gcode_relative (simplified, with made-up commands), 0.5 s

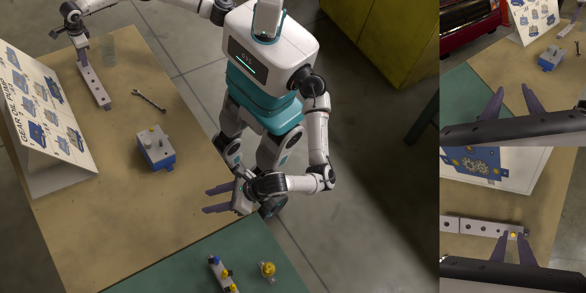R 523 -531 1018, 0 0 -100, -19 -98 0, 26. L 582 309 1154, 45 -54 -71, -77 -64 0, 50. Base. Camera 1066 788 2564, -39 -37 -85, -75 65 6

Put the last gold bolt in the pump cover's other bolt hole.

T1 G91 G1 X0.0 Y-0.3 Z-6.8 A0.0 B0.0 C0.0 S0.0
